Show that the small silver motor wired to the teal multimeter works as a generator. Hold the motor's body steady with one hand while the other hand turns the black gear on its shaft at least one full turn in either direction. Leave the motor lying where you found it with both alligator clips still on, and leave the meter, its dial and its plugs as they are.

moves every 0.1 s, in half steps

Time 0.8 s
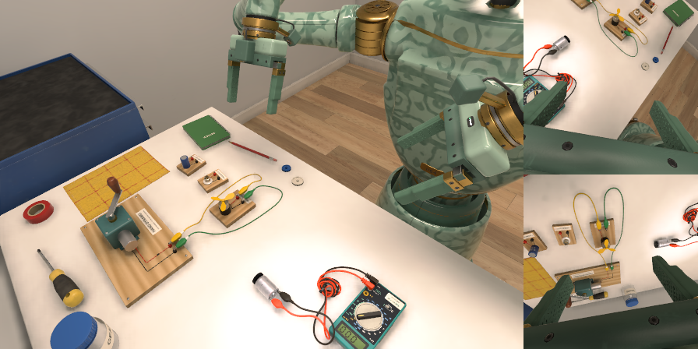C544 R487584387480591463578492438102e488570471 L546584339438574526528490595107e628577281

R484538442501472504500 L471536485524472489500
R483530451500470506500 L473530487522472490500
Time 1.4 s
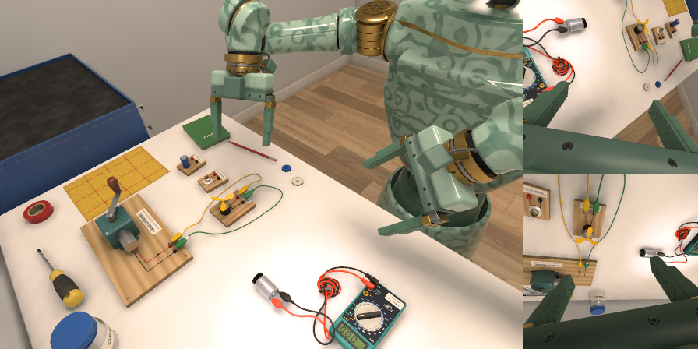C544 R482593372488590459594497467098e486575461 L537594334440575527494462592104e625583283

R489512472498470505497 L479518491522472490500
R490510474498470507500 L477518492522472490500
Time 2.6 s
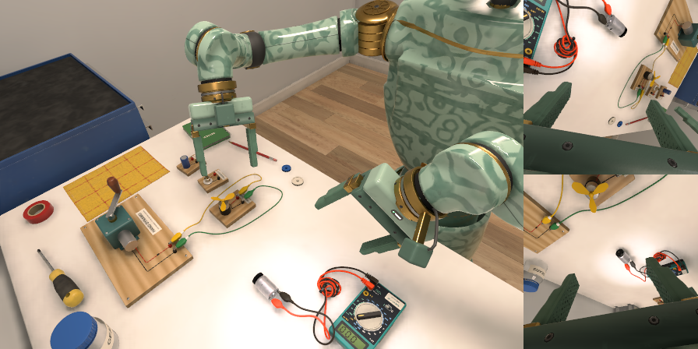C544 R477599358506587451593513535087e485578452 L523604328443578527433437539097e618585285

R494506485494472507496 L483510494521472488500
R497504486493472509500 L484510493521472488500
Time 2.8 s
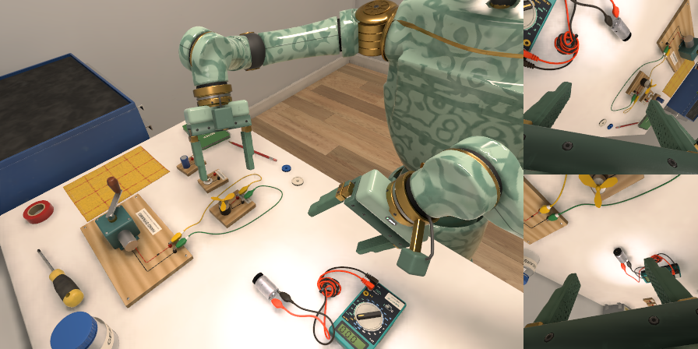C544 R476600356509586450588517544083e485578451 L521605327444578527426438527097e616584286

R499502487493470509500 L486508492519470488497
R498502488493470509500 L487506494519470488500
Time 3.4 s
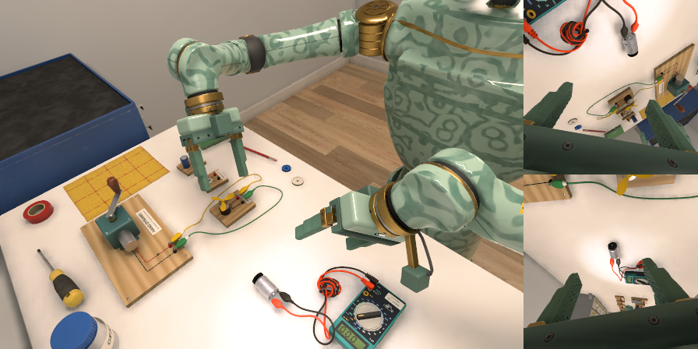C544 R475601352518583447566530569079e485579448 L516607325446580527416448485094e612583287

R498502490491472510496 L487506494521470488497
R499502492490474508500 L487506494519470488500
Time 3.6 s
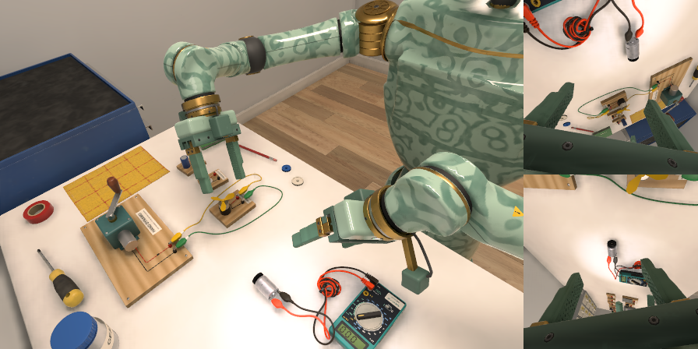C544 R475601351520581446557535574075e485579447 L514608324447580527416454471091e611583288

R500502489490474508500 L487506494519470488500
R502502489489472511500 L488504496520470490500
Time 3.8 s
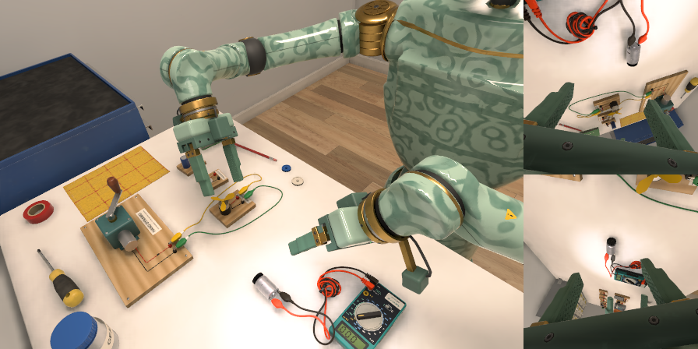C544 R475602350524580445548539578075e485579446 L513609323447580527418460459091e610583288

R501502491489472511496 L488504496519470488500
R501502491489474511500 L490504495519470488500
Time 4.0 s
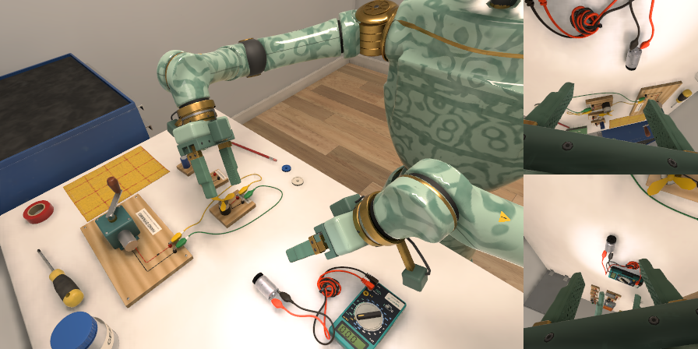C544 R475602349526579444540543580071e485580445 L512610323447581527421466449091e609582289

R501500491489474511500 L490506495519470488497
R501500491487474511500 L490506495519470488500
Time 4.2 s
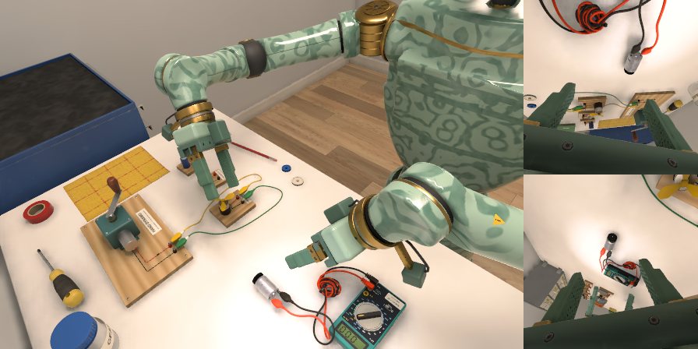C544 R475602348528578444530548582071e485580443 L511610322448581527426473438088e608582289

R502502493486474509497 L490504495519470488500
R502502493486474509500 L490504497519470488500
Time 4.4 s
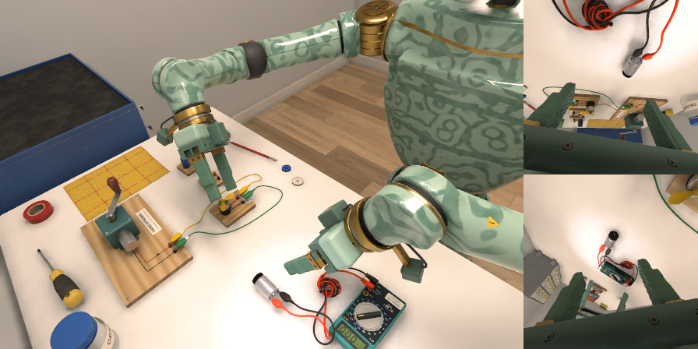C544 R475603347532575443518555582068e485580443 L509611322449581527435484426088e607581290

R503500492487474511500 L490504497519470488500
R503500492487476511500 L490504495519470488500
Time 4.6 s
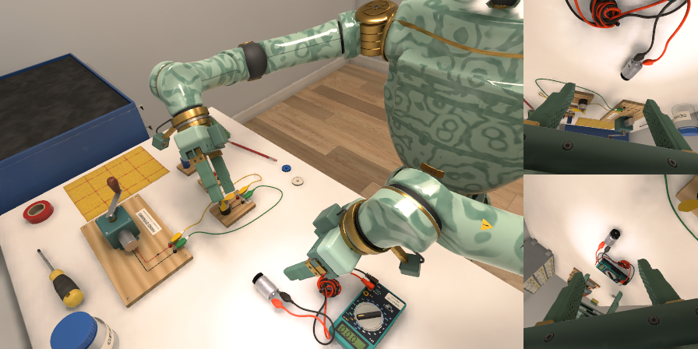C544 R475603346534574442507559580068e486581442 L508612321449582528443493418088e606581290

R503502492486476509496 L490502495519470488497
R503502492485476510500 L490502497518470487500
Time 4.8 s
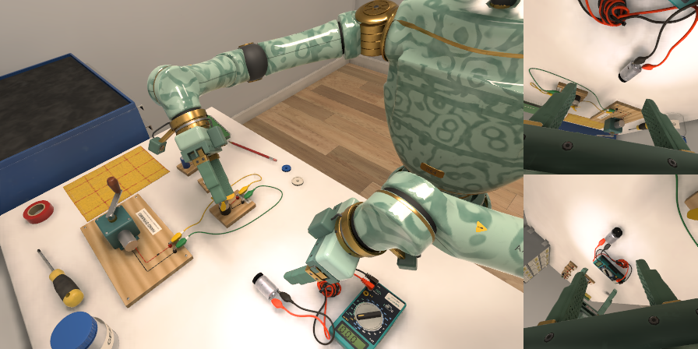C544 R476603345537572442498564577064e486581441 L507612321450582528453502412085e604580291

R503502492485476512500 L490504497517470487500
R502500495485476512500 L490504497517468489500
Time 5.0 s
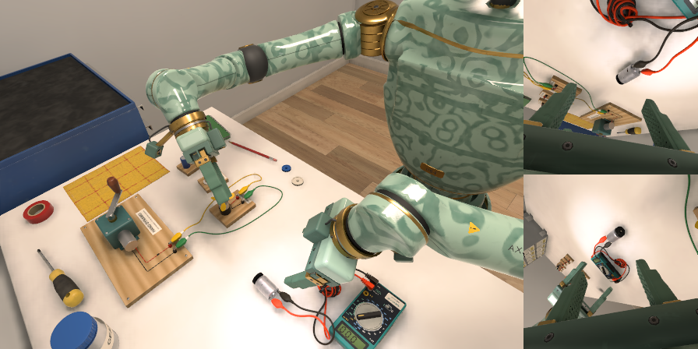C544 R476604344540571441488568573064e486582440 L505613320451583528464509407085e603579292

R502500495485476510496 L492504497519468488500
R504500494486478509500 L492504497518470487500
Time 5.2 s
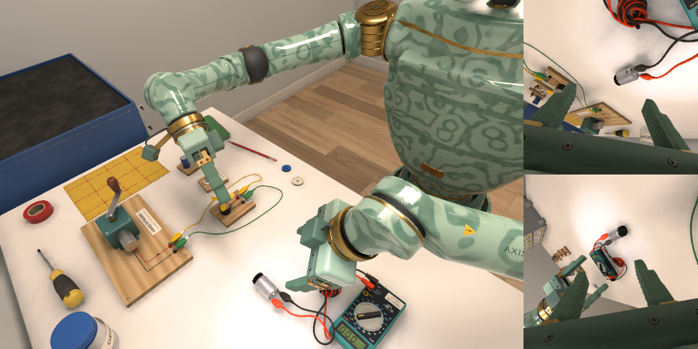C544 R476604343542568441479571567060e486582439 L504614320451583528476518405085e602579292

R504502494488482509500 L492502497517470487497
R503500497491488505500 L492502497517468489500
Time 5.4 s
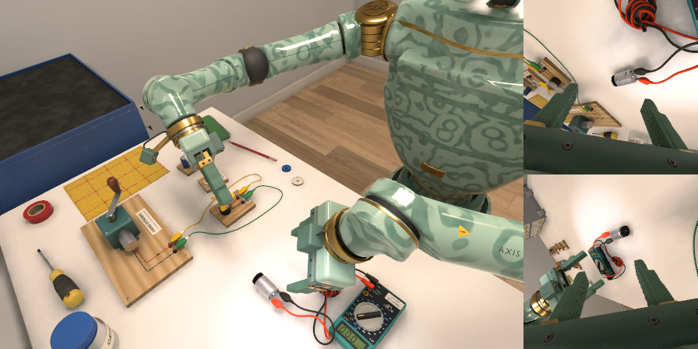C544 R476604342544567441472573563060e486582438 L503614319452583528489525404082e601578293

L493504498517468489500
R501498502498498501500 L493504498517470487500
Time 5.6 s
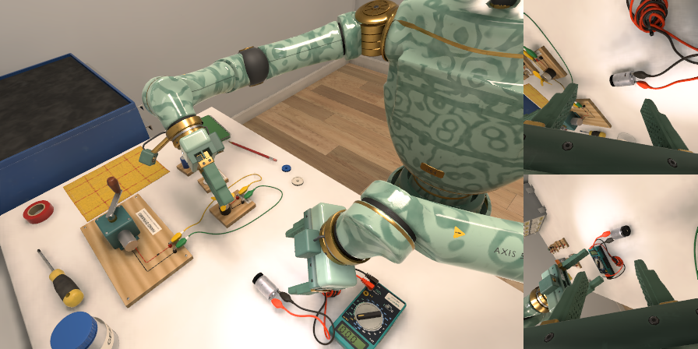C544 R476604342545567441471574562060e486582437 L502615319453584528502532405082e600578293

L493502498517470487500
L492502497517468489500
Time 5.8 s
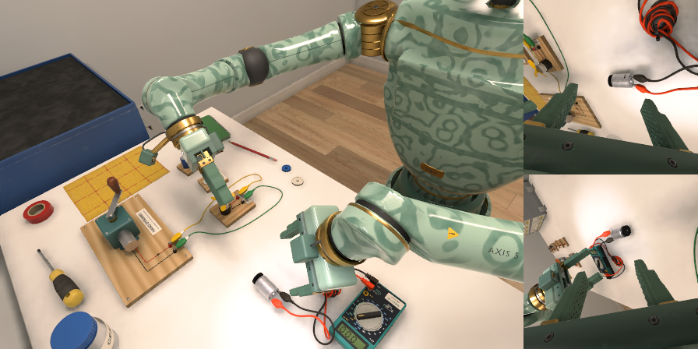C544 R476604342545567441471574561060e486582437 L501615319453584528514538409082e599577294

L493502498517468489497
L495502498517470489500
